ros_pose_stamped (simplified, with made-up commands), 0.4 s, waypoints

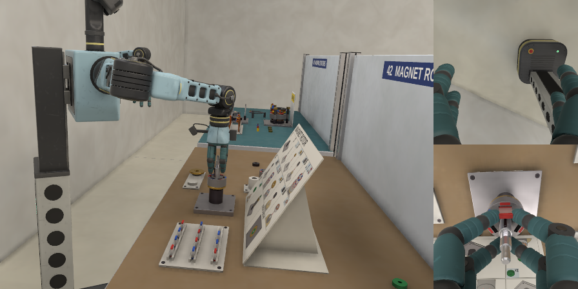R 343 -414 975, 0 0 -100, 53 85 0, 10, tips 18 -13 130, 19 13 131, -19 6 128, -19 -5 128. L 310 350 1076, 0 0 -100, 0 -100 0, 112, tips 19 66 131, 19 -66 131, -19 -66 131, -19 66 131. Base. Camera -156 -1408 1314, 43 87 -23, 90 -43 5
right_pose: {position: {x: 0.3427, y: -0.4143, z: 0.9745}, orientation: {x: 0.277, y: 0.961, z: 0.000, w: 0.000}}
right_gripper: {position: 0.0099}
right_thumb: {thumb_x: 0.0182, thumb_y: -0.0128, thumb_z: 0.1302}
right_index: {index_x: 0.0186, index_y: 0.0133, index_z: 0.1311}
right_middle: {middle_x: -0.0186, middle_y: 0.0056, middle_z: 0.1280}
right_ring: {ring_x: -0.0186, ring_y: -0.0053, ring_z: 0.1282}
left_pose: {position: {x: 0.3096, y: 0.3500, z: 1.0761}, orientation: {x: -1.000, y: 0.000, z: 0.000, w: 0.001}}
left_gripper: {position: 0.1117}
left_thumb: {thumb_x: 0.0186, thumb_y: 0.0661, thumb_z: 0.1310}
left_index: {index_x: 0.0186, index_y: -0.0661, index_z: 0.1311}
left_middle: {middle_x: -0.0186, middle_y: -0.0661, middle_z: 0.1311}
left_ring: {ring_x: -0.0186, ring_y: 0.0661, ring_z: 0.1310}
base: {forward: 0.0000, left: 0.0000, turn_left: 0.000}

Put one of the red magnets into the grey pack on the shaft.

right_pose: {position: {x: 0.3428, y: -0.4137, z: 0.9674}, orientation: {x: 0.276, y: 0.961, z: 0.000, w: 0.000}}
right_gripper: {position: 0.0000}
right_thumb: {thumb_x: 0.0183, thumb_y: 0.0009, thumb_z: 0.1240}
right_index: {index_x: 0.0186, index_y: -0.0095, index_z: 0.1195}
right_middle: {middle_x: -0.0186, middle_y: -0.0088, middle_z: 0.1203}
right_ring: {ring_x: -0.0186, ring_y: 0.0082, ring_z: 0.1214}
base: {forward: -0.0001, left: -0.0001, turn_left: 0.000}
